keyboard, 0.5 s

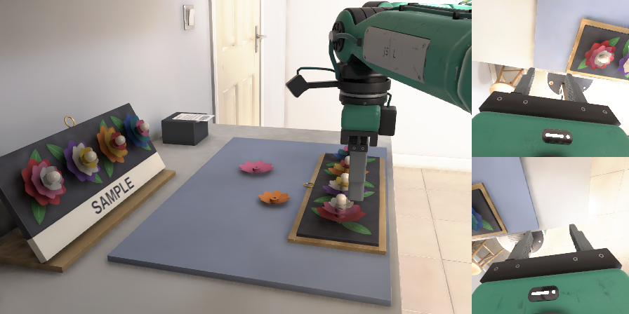R 385 252 1312, 0 100 0, 29 0 96, 72. L 172 255 617, 0 100 -1, 29 1 96, 60. Base. Camera 418, -1 33 95, 100 2 0

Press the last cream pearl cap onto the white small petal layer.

esc
